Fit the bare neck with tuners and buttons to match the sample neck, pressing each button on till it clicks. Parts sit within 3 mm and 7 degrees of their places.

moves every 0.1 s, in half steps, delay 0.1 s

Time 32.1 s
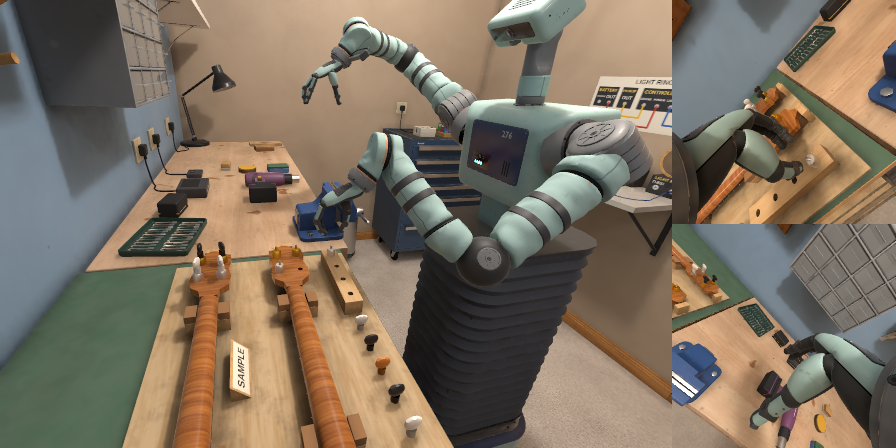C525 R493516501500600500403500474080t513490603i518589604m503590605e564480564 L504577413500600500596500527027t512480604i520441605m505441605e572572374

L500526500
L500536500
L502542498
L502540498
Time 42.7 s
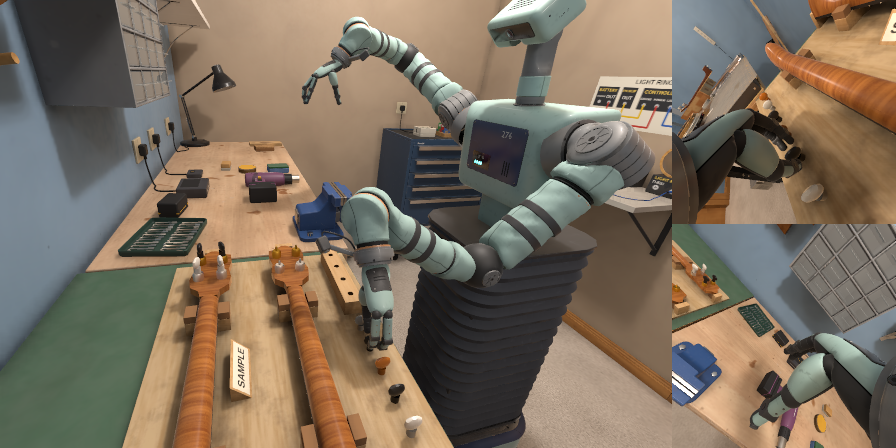C525 R493516501500600500403500474080t513490603i518589604m503590605e564480564 L521595349500600500473500596022t513478604i520444606m506443605e580583389

L502498498
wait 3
Lt500496500i500506500m500505500
hold
Li500506500m500506500
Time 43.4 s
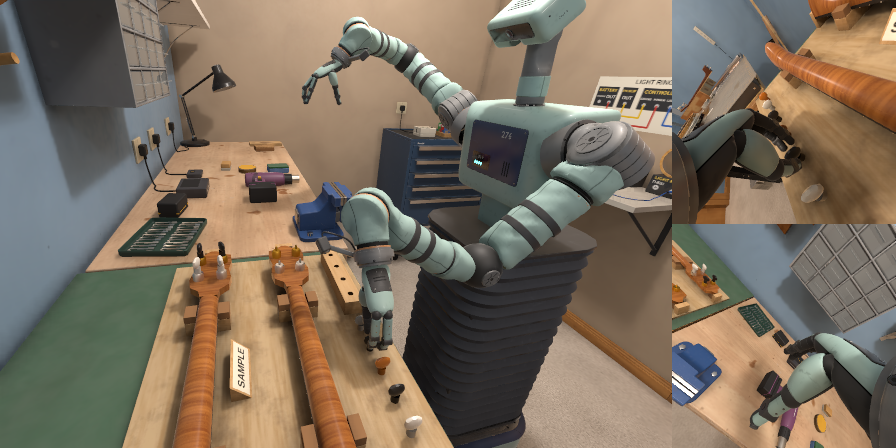C525 R493516501500600500403500474080t513490603i518589604m503590605e564480564 L521595349500600500473500596017t513476604i520447606m506446606e580583389

Lt500497501i500506500m500506500
Lt500497501i500506500m500506500
Lt500496500i500507500m500506500
Lt500494499m500506499
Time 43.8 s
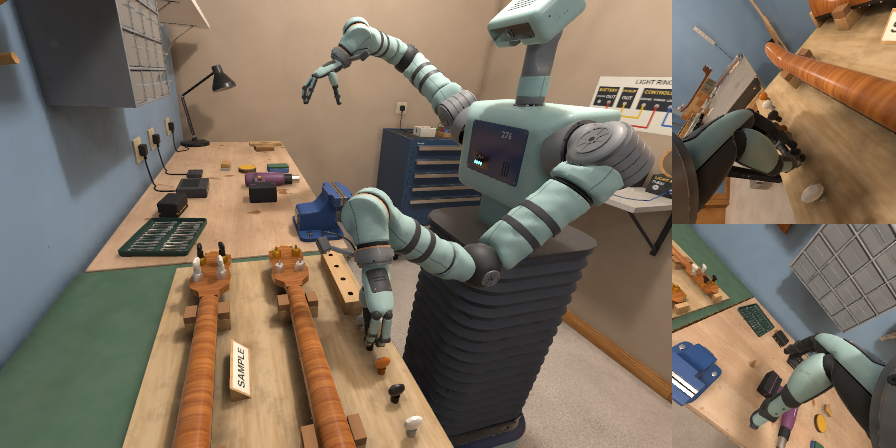C525 R493516501500600500403500474080t513490603i518589604m503590605e564480564 L521595349500600500473500596007t513473605i521453606m506452606e580583389

Li499503499m500502499
Lt501491497i498504498m499503498
Lt501488496i498505497m499504497
L502490500
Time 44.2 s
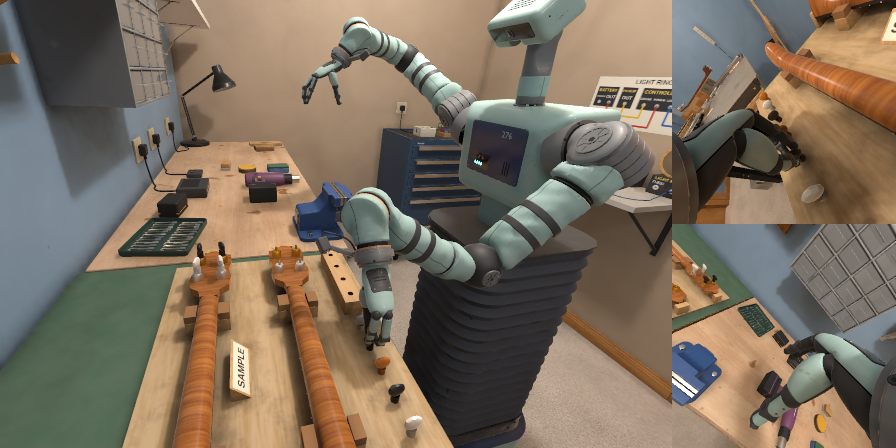C525 R493516501500600500403500474080t513490603i518589604m503590605e564480564 L521595349500600500473500596005t513472605i520455606m505454606e580583389

L502472500
L502450500500502502500
L500428502500504502500
L495418508500514500500
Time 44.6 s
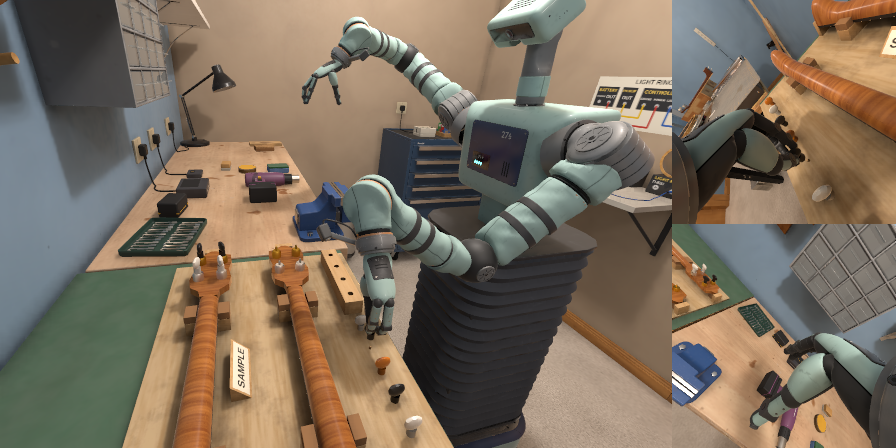C525 R493516501500600500403500474080t513490603i518589604m503590605e564480564 L520587349500600500474500597004t513471605i520454606m505453605e577581391

L486420517500530498500
L475432527498542500500
L466450539500548500500
L459468548500550500500e492488485
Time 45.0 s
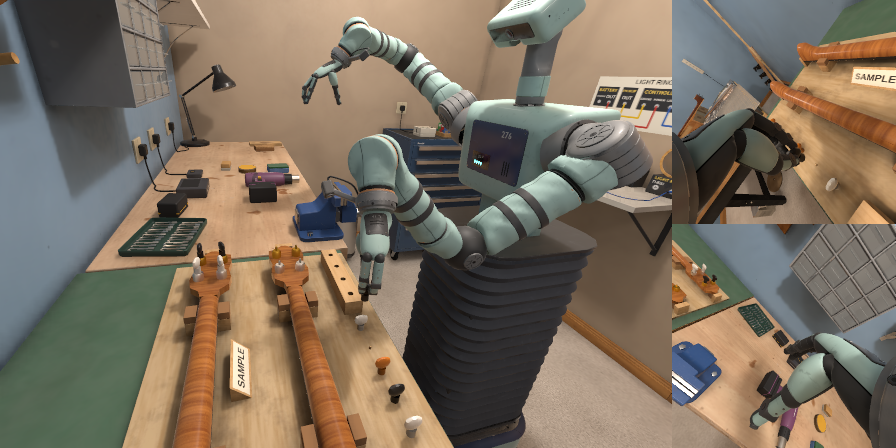C525 R493516501500600500403500474080t513490603i518589604m503590605e564480564 L515571356500600500504500600004t513471605i520454606m505453605e571575393

L452484555500552500500e497494472
L450494557502554500500e498494466
L449498559502556500500e496490461
L449498559502556502500
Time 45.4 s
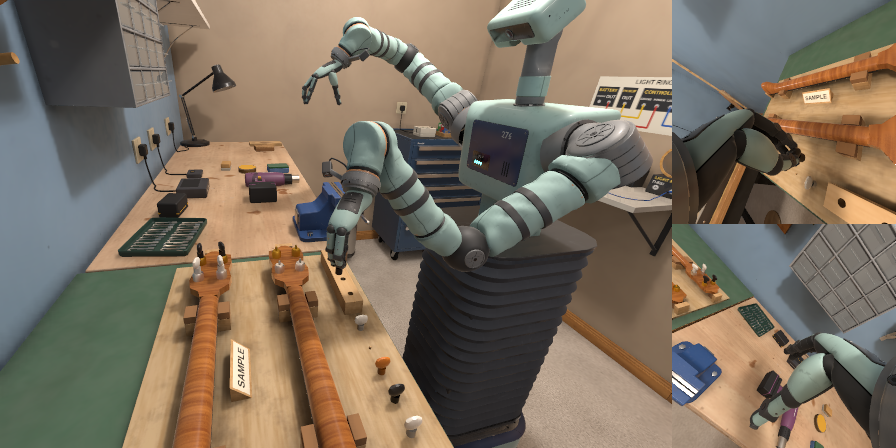C525 R493516501500600500403500474080t513490603i518589604m503590605e564480564 L505569367501600499538500592004t513471605i520454606m505453605e570573389

L449500559502554502500
L447500559504554500500
L447498559504556500500e485460450
L449498559504556502500e483458454
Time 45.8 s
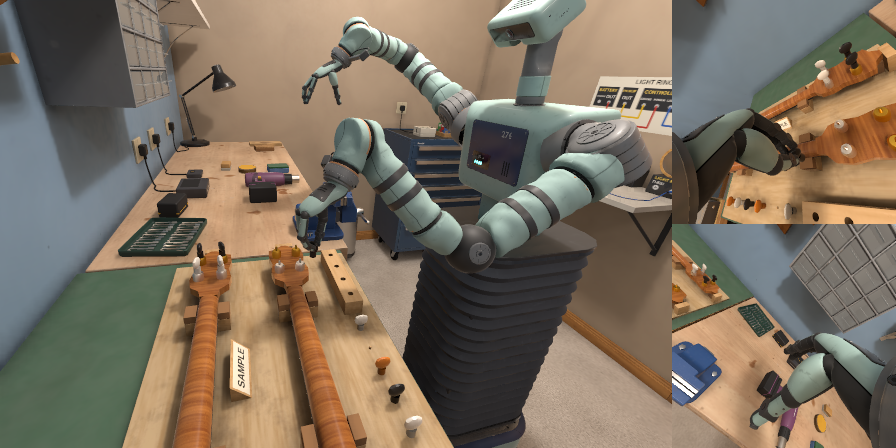C525 R493516501500600500403500474080t513490603i518589604m503590605e564480564 L492569380501600499573500569004t513471605i520454606m505453605e568569380

L450498557502554502500
L448498557502550502500
L447500559504542502500
L454506553504528500500
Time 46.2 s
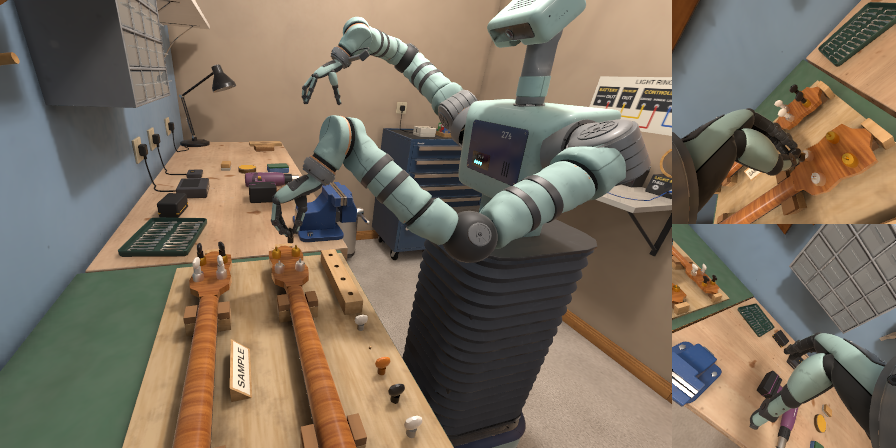C525 R493516501500600500403500474080t513490603i518589604m503590605e564480564 L480569393500600499593500535004t513471605i520454606m505453605e564560375

L465514541502512500500e482472518
L479518524502504502500e491482507
L493516507
L500510500
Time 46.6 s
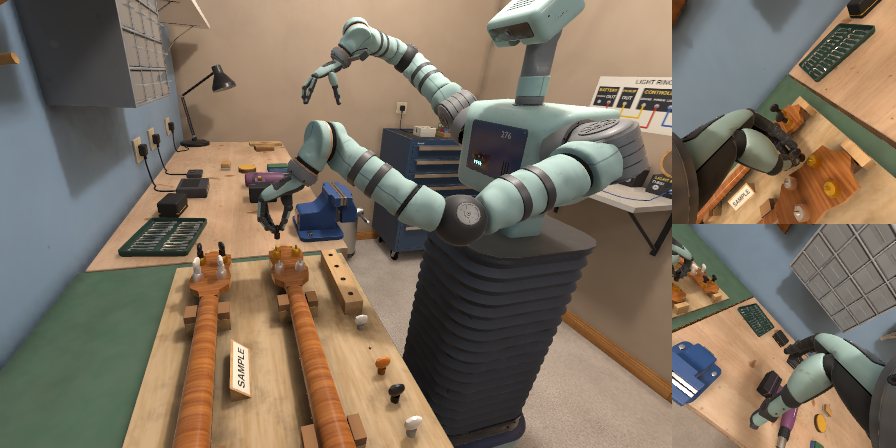C525 R493516502500600500403500474080t513490603i518589604m503590605e564480564 L473572402500600500596500526004t513471605i520454606m505453605e560554378

hold
L504500498
hold
hold
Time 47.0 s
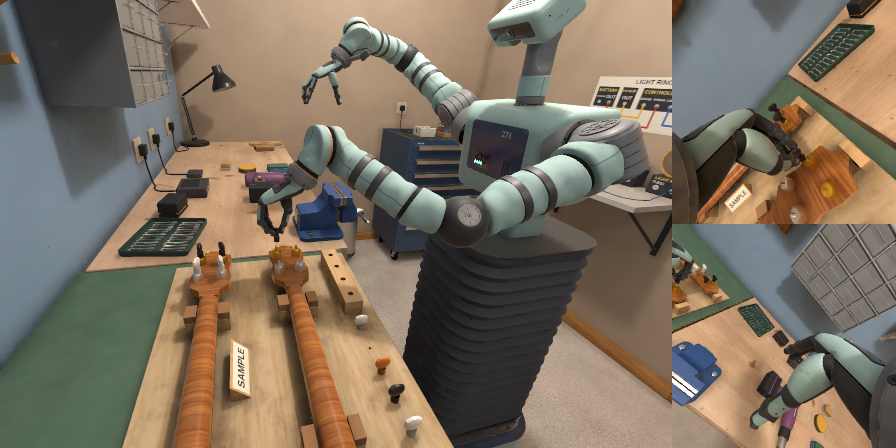C525 R493516501500600500403500474080t513490603i518589604m503590605e564480564 L473574402500600500596500526004t513471605i520454606m505453605e560554378

hold
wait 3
L502502496500498500500
L500508496500496500500
L502510496
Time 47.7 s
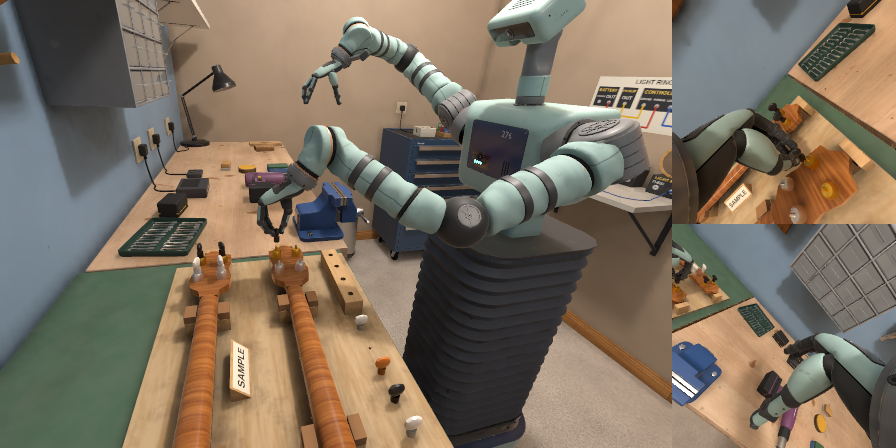C525 R493516501500600500403500474080t513490603i518589604m503590605e564480564 L473574401500600500596500527004t513471605i520454606m505453605e560554378

L502510498
L502508498
L504504498
L504500498
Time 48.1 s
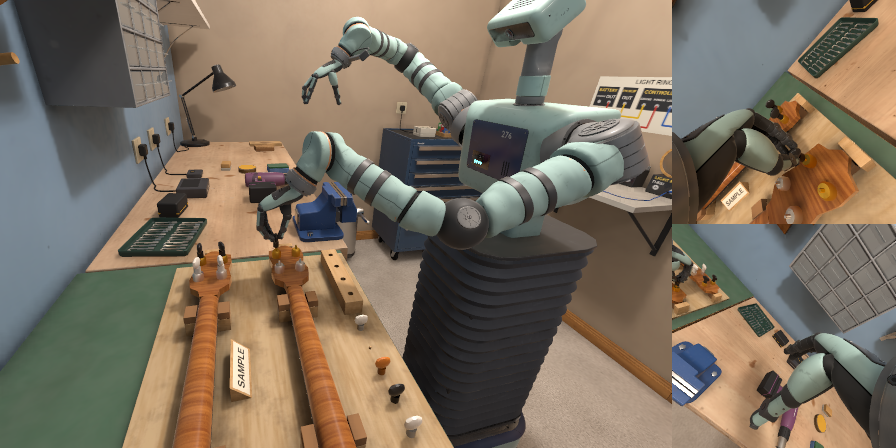C525 R493516501500600500403500474080t513490603i518589604m503590605e564480564 L473577401500600500596500528004t513471605i520454606m505453605e561556378

L504500500
hold
L504498498
hold
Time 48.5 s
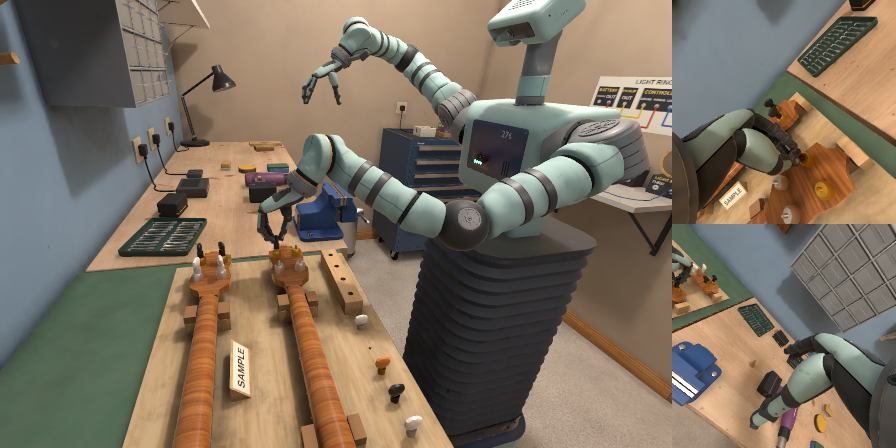C525 R493516501500600500403500474080t513490603i518589604m503590605e564480564 L473578401500600500596500528004t513471605i520454606m505453605e561556378

hold
L504500498t501487496i498507497m500506497
L506502501t502479491i497512495m499510494
L508506501t503473487i496515493m499513492
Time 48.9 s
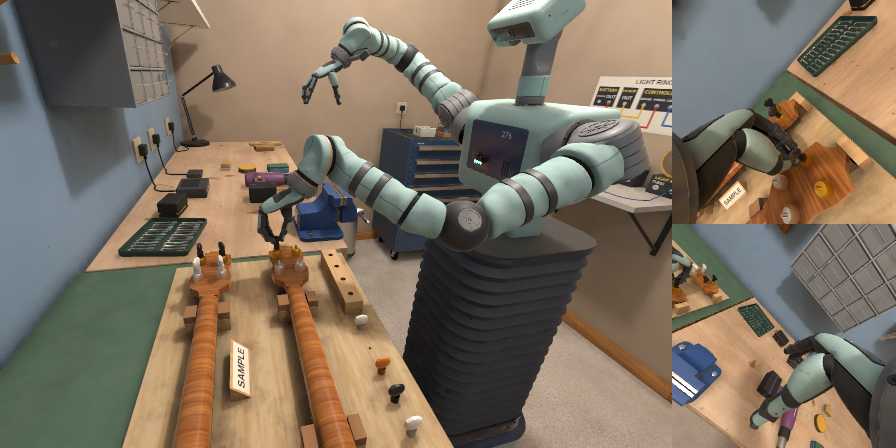C525 R493516501500600500403500474080t513490603i518589604m503590605e564480564 L473579401500600500596500528004t512470604i520455605m505454605e561556378

L506510499m499513493
L506514499
L508518499
L506520499m502513493
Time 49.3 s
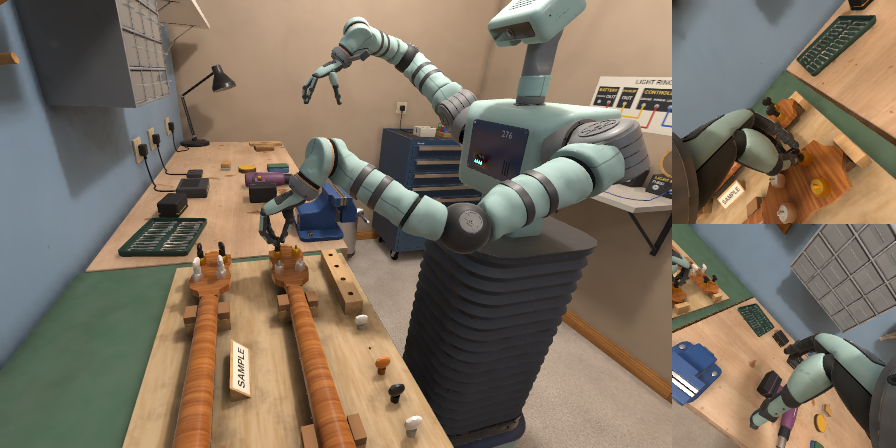C525 R493516502500600500403500474080t513490603i518589604m503590605e564480564 L474579402499600500596501528002t512470604i523456605m502454604e562558378

L504524496t504473487i494512494m502512494
hold
hold
hold
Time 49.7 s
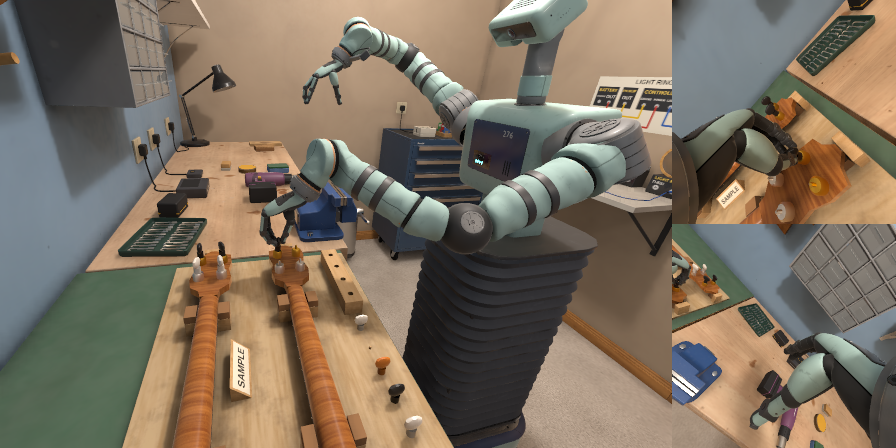C525 R493516502500600500403500474080t513490603i518589604m503590605e564480563 L474580402499600500596501528003t511469604i519454605m505453605e562558378

Li498516494
hold
L506522497
L506524499
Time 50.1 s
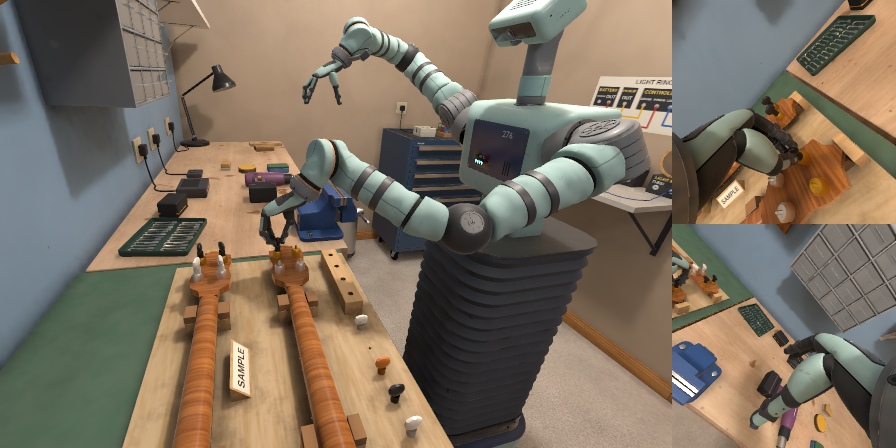C525 R493516502500600500403500474080t513490603i518589604m503590605e564480563 L474580402499600500596501528003t512468603i521454606m505452605e562558378

hold
hold
L504516498t504477490i496514493m499513494
L502506498t503481492i496512494m499511495
L500500498t503483494i497511496m500510496
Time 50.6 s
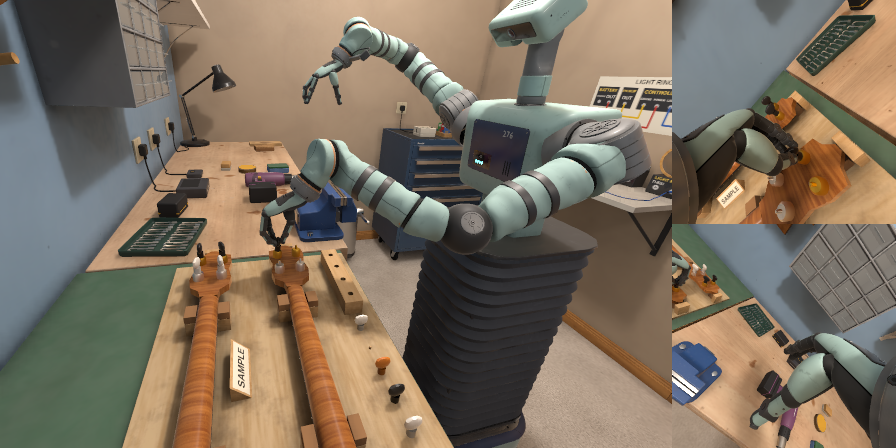C525 R493516502500600500403500474080t513490603i518589604m503590605e564480563 L474580402499600500596501528003t512468603i521454606m505452605e562558378

L500492498t503485495i497510497m501509497
L500488498t502486495i498509496m501508497
L500486498t502487496i497508497m500507497
L500488498
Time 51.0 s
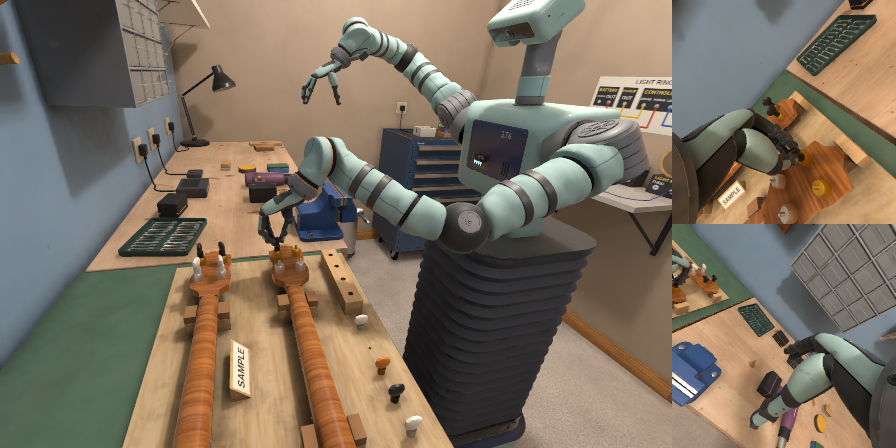C525 R492516501500600500403500474080t513490603i518589604m503590605e564480564 L473579401500600500596500528004t512470604i521454606m505453606e561557378

L502492498t502488496i498507497
L502494498m500506497
Lt501488496
hold
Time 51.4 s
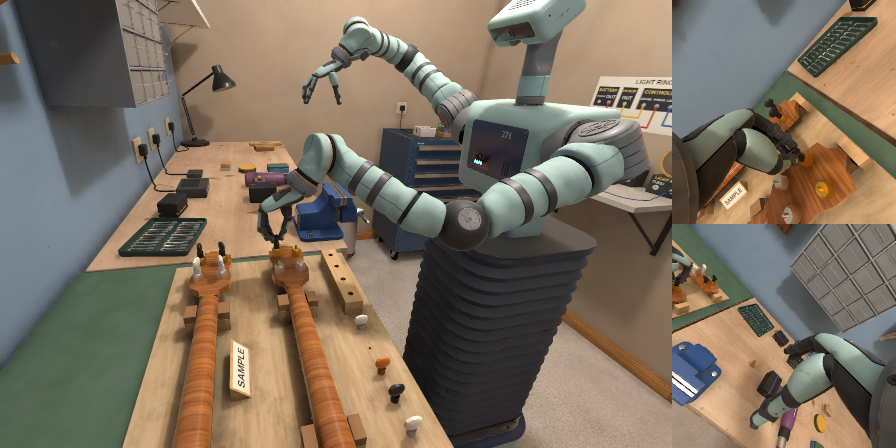C525 R493516501500600500403500474080t513490603i518589604m503590605e564480564 L473578401500600500596500528004t512470604i520454606m505453606e561556378

hold
L504500500t501489496i499506498
L504504500
L502506498500498500500
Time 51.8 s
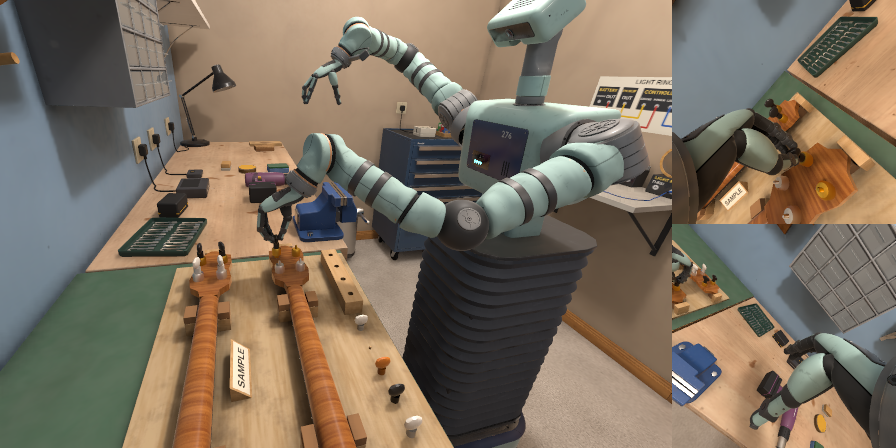C525 R493516501500600500403500474080t513490603i518589604m503590605e564480564 L473578401500600500596500528004t512470604i521454606m506453606e561556378

L502506498
Li498505498
hold
hold
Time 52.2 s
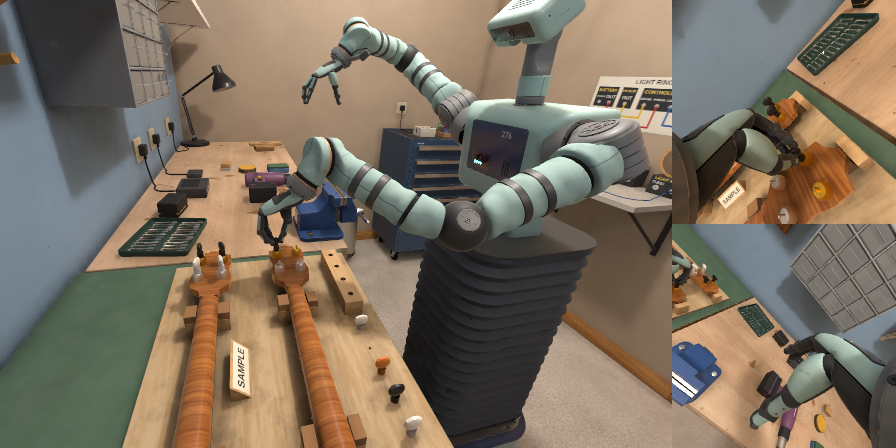C525 R493516501500600500403500474080t513490603i518589604m503590605e564480564 L473579401500600500596500529004t512470604i521454606m506453606e561557379

Lt500494498i499503499m499503498
Lt500501500i501500500m500501500
Li500499500m500499500
Lt500501500i500498500m500498500
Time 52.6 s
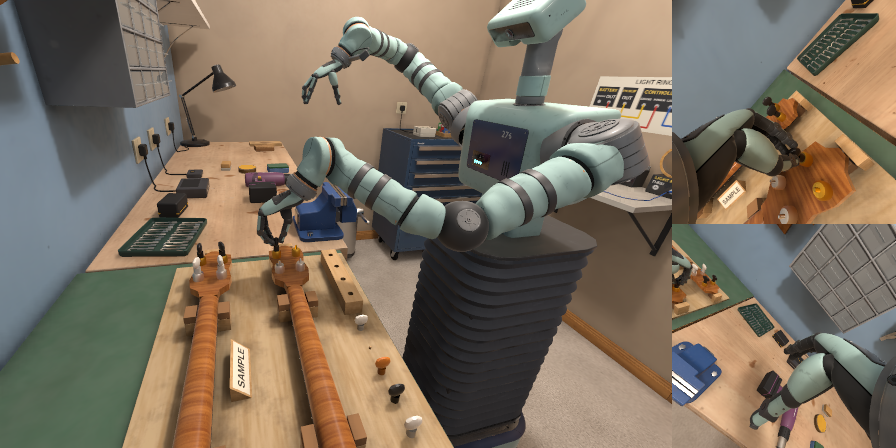C525 R493516501500600500403500474080t513490603i518589604m503590605e564480564 L473579401500600500596500529006t512472604i521453606m506452606e561557379

Lt500502500i500498500m500498500
Lt500503500i500497500m500497500
Lt500508500i500490500m500492500
Lt500509500i499489500m500490500
Lt500506500
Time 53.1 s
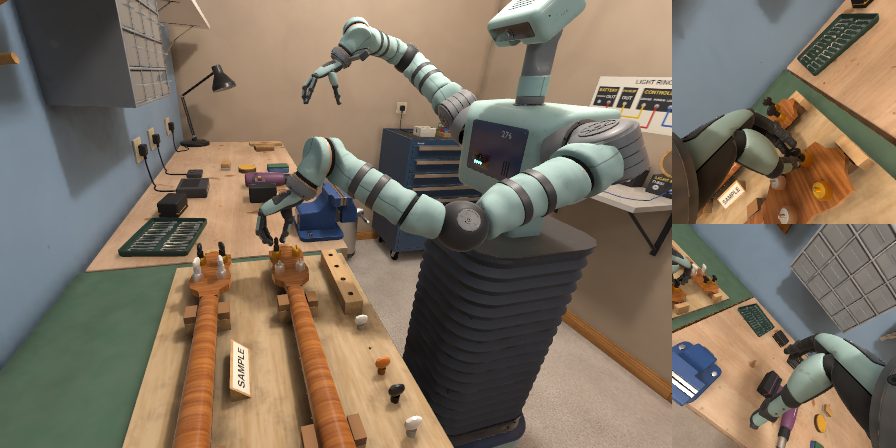C525 R493516501500600500403500474080t513490603i518589604m503590605e564480564 L473579401500600500596500529015t512475604i521449606m506448606e561557379

hold
hold
Lt501500500
hold
Li500500499
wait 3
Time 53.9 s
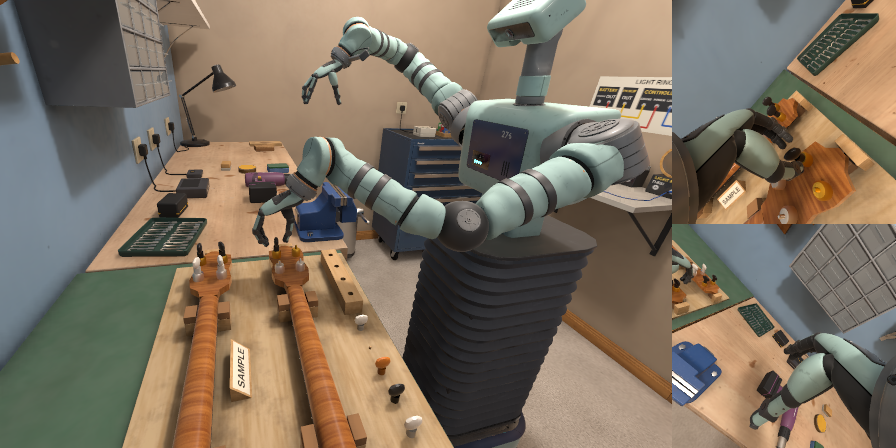C525 R493516501500600500403500474080t513490603i518589604m503590605e564480564 L473579401500600500596500529028t513481604i520440605m506440606e561557379

L504480498t500499500m500502499
L504460496t500495499i499501500m500503499
L511452487t500498500i500501500m500503500
L521456474i500500501m500501500
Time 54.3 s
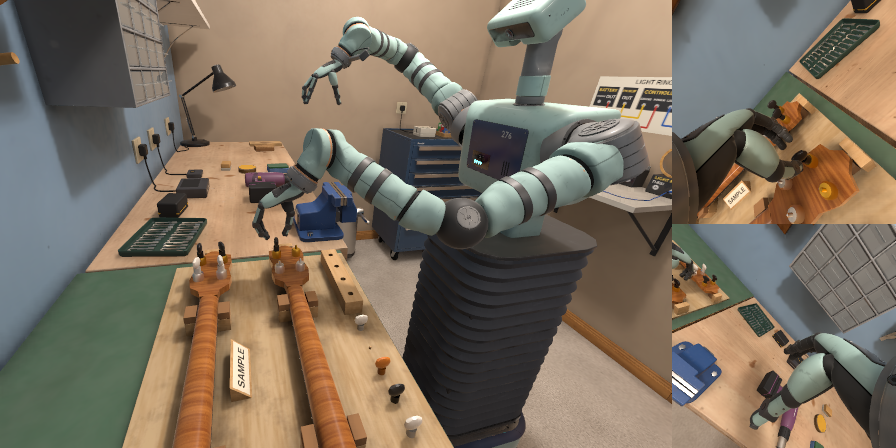C525 R493516501500600500403500474080t513490603i518589604m503590605e564480564 L473574401500600500596500529025t513479604i520441605m506442605e560555379

L537470452500494500500t500496499i500502500m500502499
L552484431500484500500t500501500i500501500m500501500e527524455
L559494422500468500500t500497500i500502500m500502500
L559498420500454500500t500501501m500500501
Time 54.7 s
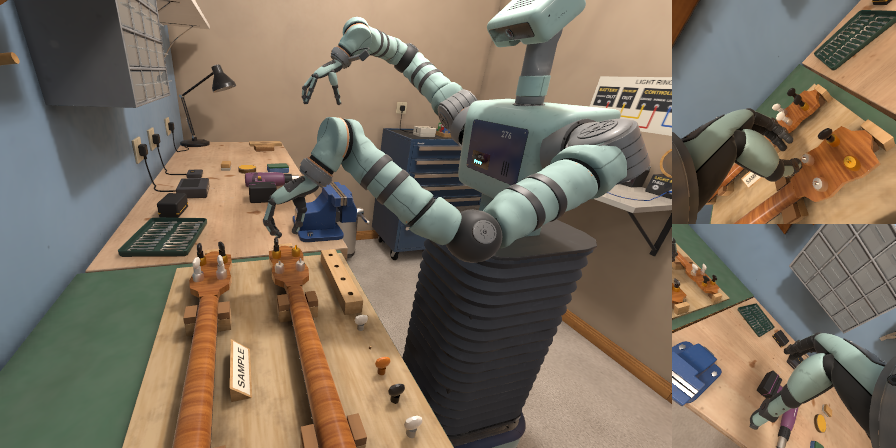C525 R493516501500600500403500474080t513490603i518589604m503590605e564480564 L482569389500600500593500537022t513477604i520442605m506444605e564558372

L559502422500446498500t500498500i500502500m500501500
L556506426498444498500t500501500i500501500m500499500
L556510426498444498500
L556512426498444498500
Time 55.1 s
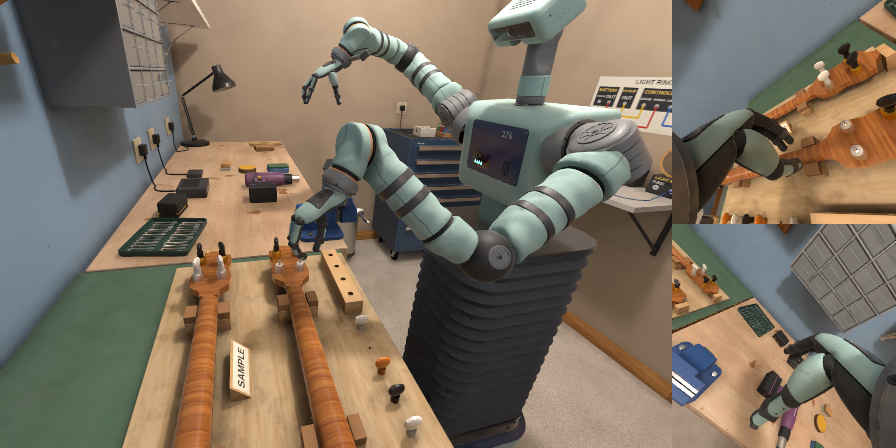C525 R493516501500600500403500474080t513490603i518589604m503590605e564480564 L495570370499600501567500574021t513477604i520443605m506444605e571568370

L556514426498444500500
L556516426498444500500
L556516426498444498500
L556516426498444498500
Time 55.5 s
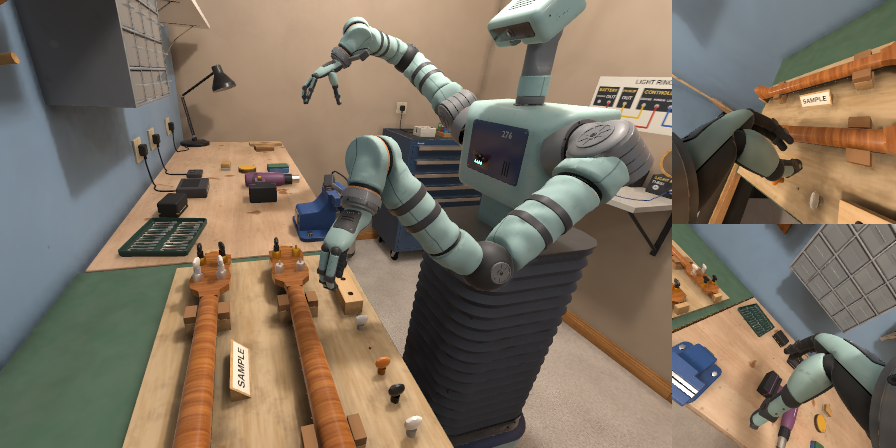C525 R493516501500600500403500474080t513490603i518589604m503590605e564480564 L506573356499600501536500593022t513478604i520443605m506443605e574574374

L556516428498444498500
L554516425498444498500
L554516427500448500500e499504512
L554516431500454500500e499502508
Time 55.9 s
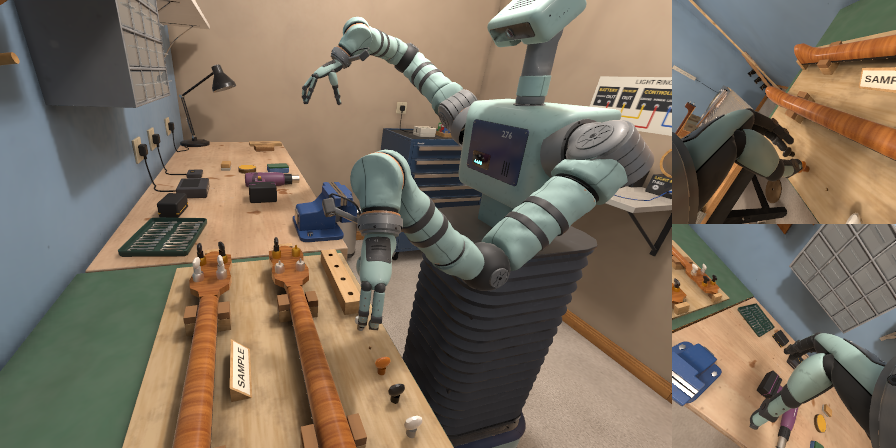C525 R493516501500600500403500474080t513490603i518589604m503590605e564480564 L519578338499600501491499600022t513478604i520443605m506443605e575577379

L547514441498466498500
L537510452498480498500
L526506467
L514502481498498500500
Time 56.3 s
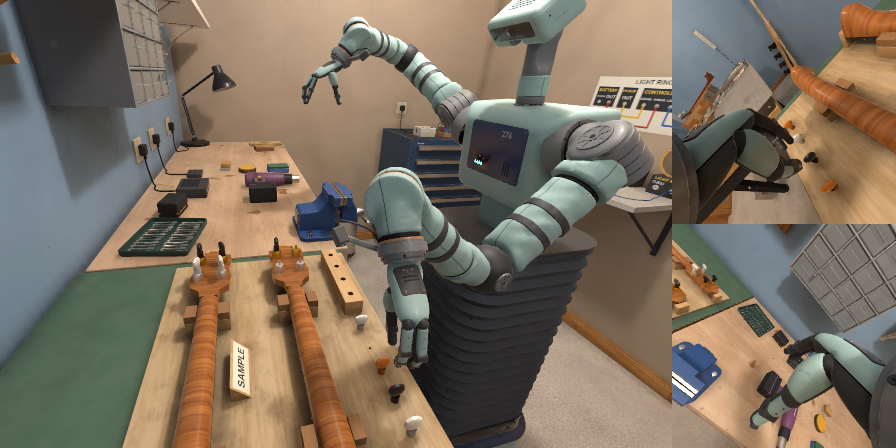C525 R493516501500600500403500474080t513490603i518589604m503590605e564480564 L527580327500600501474499597022t513478604i520443605m506443605e577578376

L507498493
L504498496
hold
hold
hold
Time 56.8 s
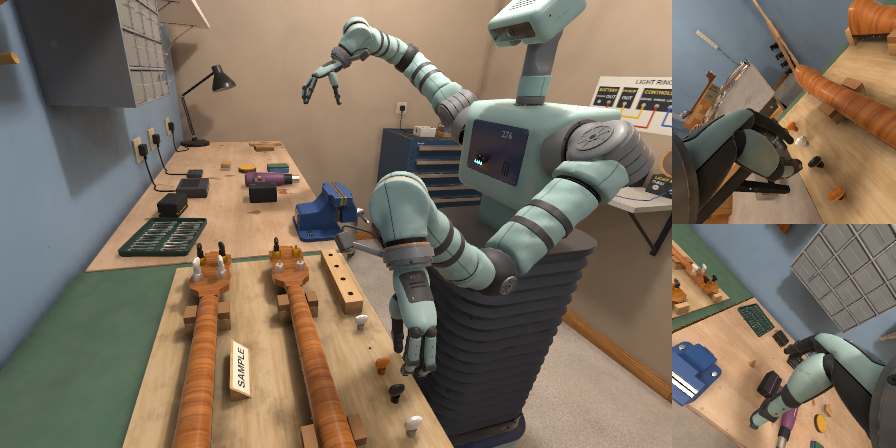C525 R493516501500600500403500474080t513490603i518589604m503590605e564480564 L528581326500600500474500596022t513478604i520443605m506443605e578578375

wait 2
L502510500
L502526500
L500538500
L500542500
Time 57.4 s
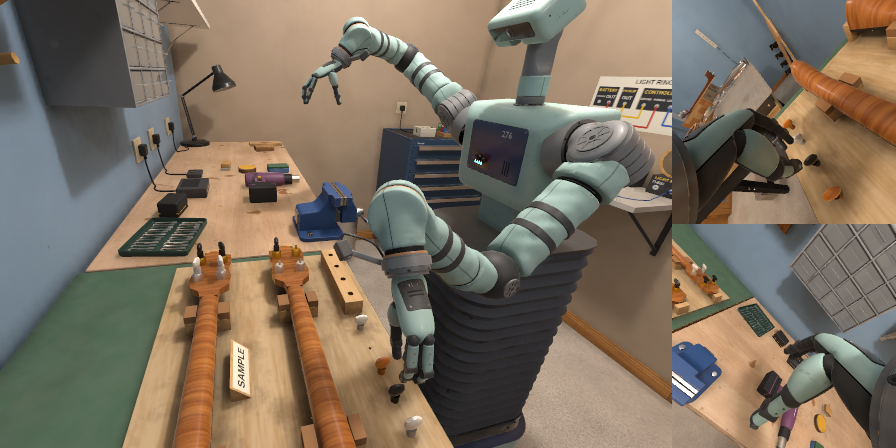C525 R493516501500600500403500474080t513490603i518589604m503590605e564480564 L527585326500600500474500596022t513478604i520443605m506443605e579579375

L502540500
L502530498e516508486
L502520498e511506487
L502512500e507502495
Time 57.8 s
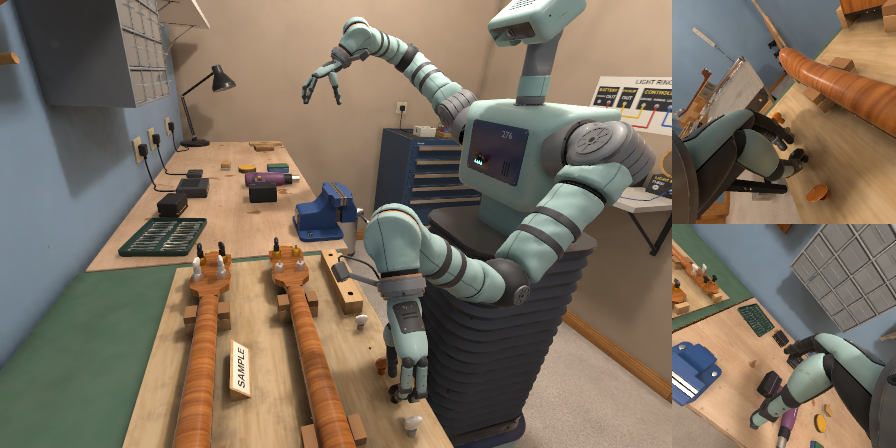C525 R493516501500600500403500474080t513490603i518589604m503590605e564480564 L527593326500600500474500596022t513478604i520443605m506443605e584582373

L502506500e502500498
Le500500498
hold
hold
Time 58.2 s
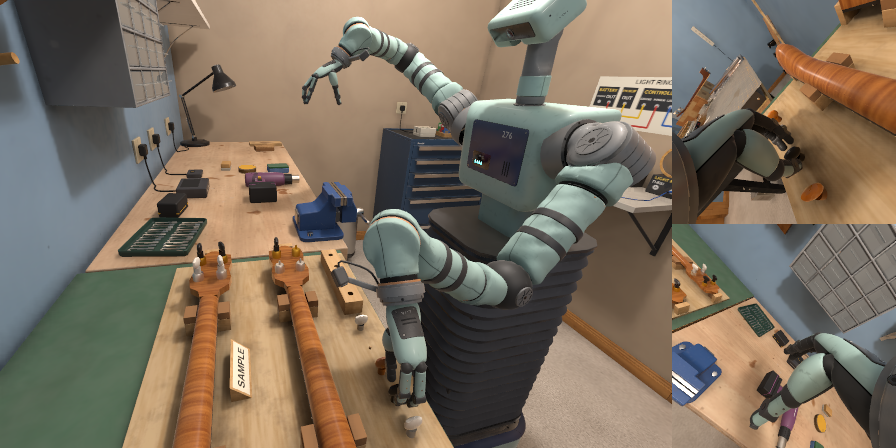C525 R493516501500600500403500474080t513490603i518589604m503590605e564480564 L527595326500600500474500597022t513478604i520443605m506443605e585583372

Lt500498500i500503500m500503500
Lt500496500i500505500m500505500
Lt500496500i500505500m500505500
Lt500496500i500506500m500505500
Lt500496500i500506500m500505500
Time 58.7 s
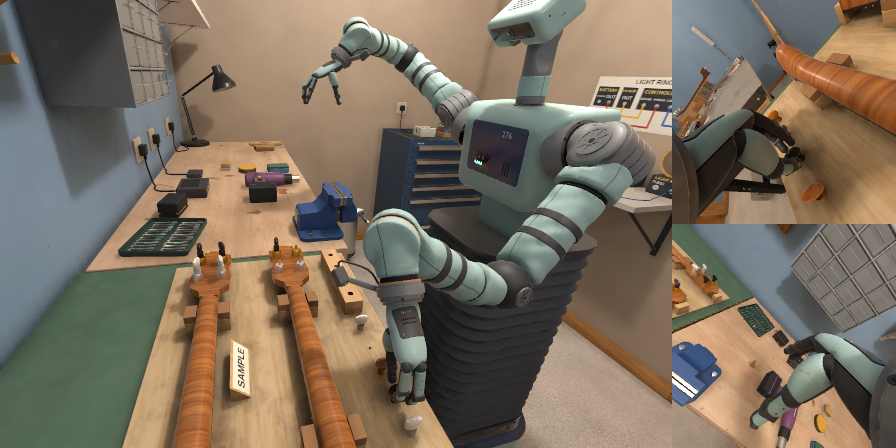C525 R493516501500600500403500474080t513490603i518589604m503590605e564480564 L527595326500600500474500597015t513475604i520448606m506448605e585583372

Lt500496500i500506500m500505500
Lt500496500i500506500m500505500
Lt499500500i500503500m500501500
Lt500496499i499503499m500502499
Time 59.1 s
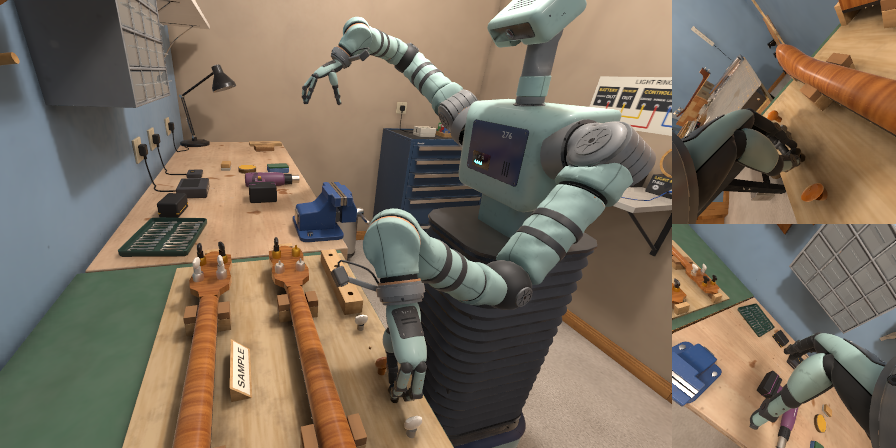C525 R493516501500600500403500474080t513490603i518589604m503590605e564480564 L527595326500600500474500597006t513472605i521453606m506453606e585583372

Lt501491497i498504498m499503498
L502496500t501489497i499504498m499504498
L504480500t501489497i499506498m499505498
L502458500m500505498
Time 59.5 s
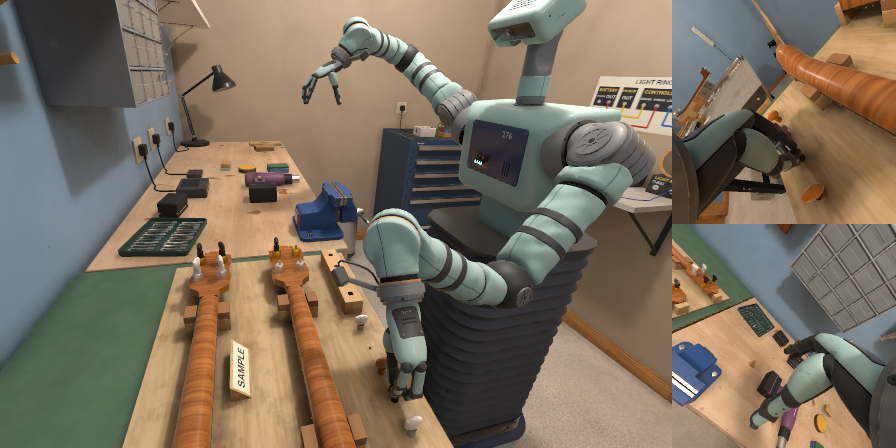C525 R493516501500600500403500474080t513490603i518589604m503590605e564480564 L527595326500600500474500597005t513471604i520454606m505453605e584583373

L500436502
L497416508500506500500
L489414523500520500500
L482422536500532500500
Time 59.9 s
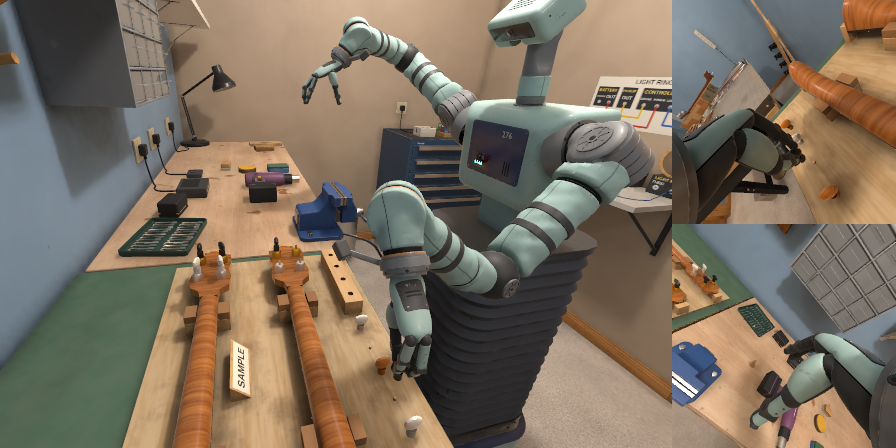C525 R493516501500600500403500474080t513490603i518589604m503590605e564480564 L527582327500600500476500597004t513471605i520454606m505453605e578578376

L472444553500542500500e477484530
L462464570500548500500e486494533
L457482584500552500500e495502524
L452494587500556500500
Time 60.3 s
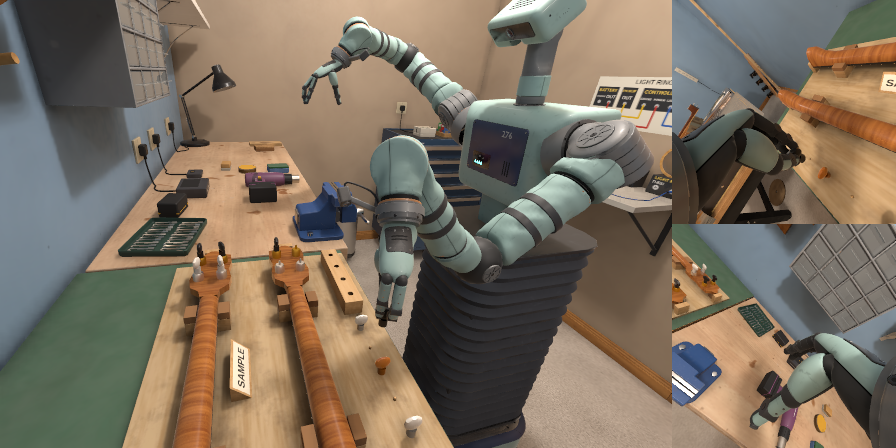C525 R493516501500600500403500474080t513490603i518589604m503590605e564480564 L520569339500600500506500600004t513471605i520455606m506453605e573575382

L452498589502556500500
L452498589502556500500
L452498591502558500500e499496492
L452500591502558500500e498492480
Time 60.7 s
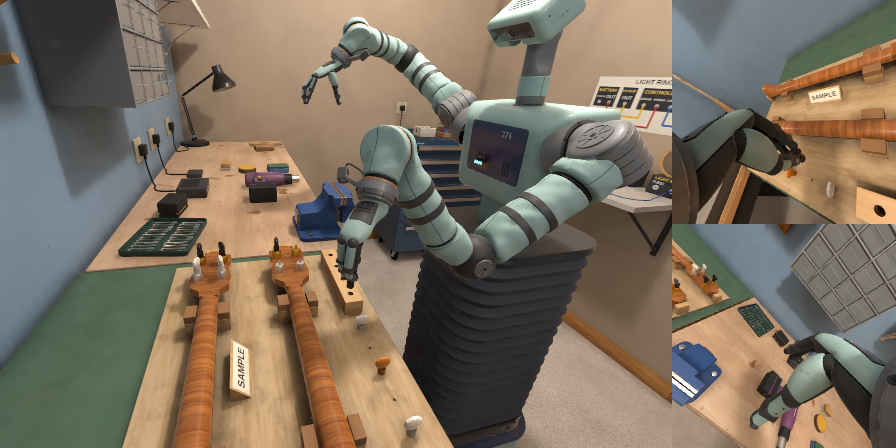C525 R493516501500600500403500474080t513490603i518589604m503590605e564480564 L509568359500600499547500588004t513471605i520455606m506453605e573576386

L452500589502556502500e492488481
L452498589504556502500e488482481
L450498589504558500500e482468462
L450498589502556500500e479458453
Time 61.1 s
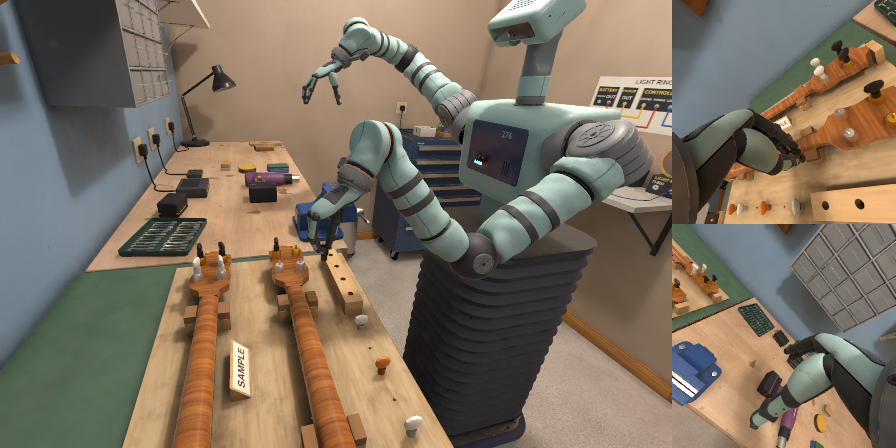C525 R493516501500600500403500474080t513490603i518589604m503590605e564480564 L498569379500600499580501560004t513471605i520455606m506453605e571573382

L455500584502544500500e476452463
L460504576504532500500e475458489
L467510561504518500500e481472508
L477516544e485482506
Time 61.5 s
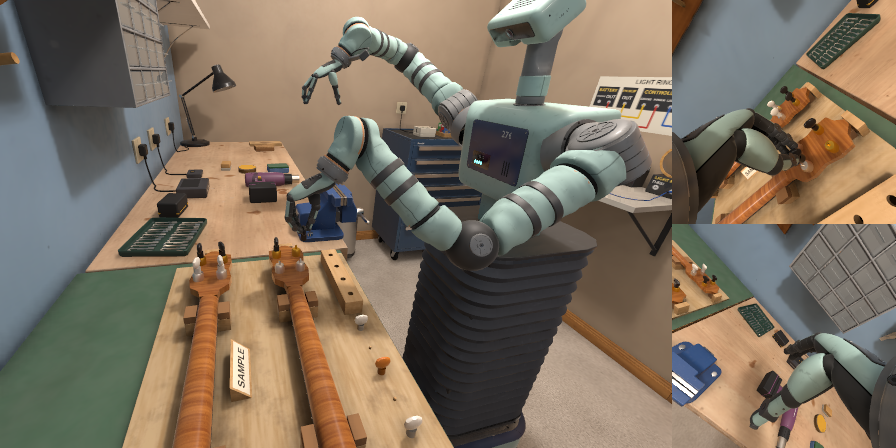C525 R493516501500600500403500474080t513490603i518589604m503590605e564480564 L487569398501600499595500530004t513471605i520455606m506453605e566564377

L490518521502502502500
L498516504
L502508498
hold
